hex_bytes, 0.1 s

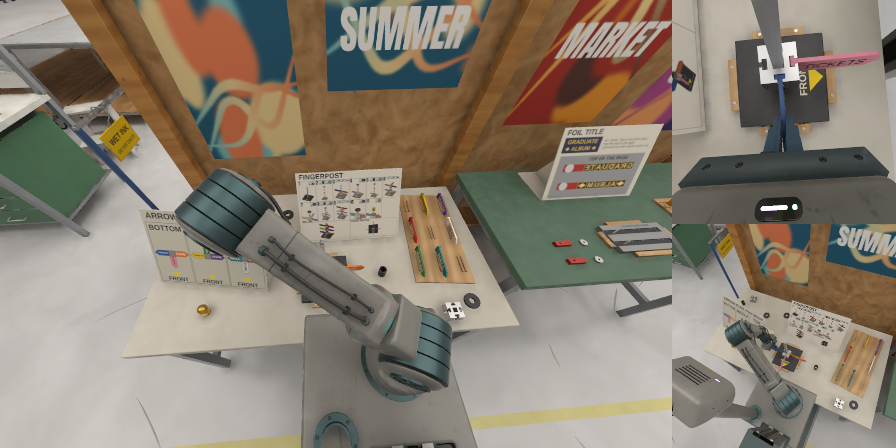R -127 745 354, 41 91 3, 8 0 -100, 5. Base. Camera 833, 0 80 61, 100 0 0

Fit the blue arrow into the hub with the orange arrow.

7FB7FF80880580A7FCBAB800800800
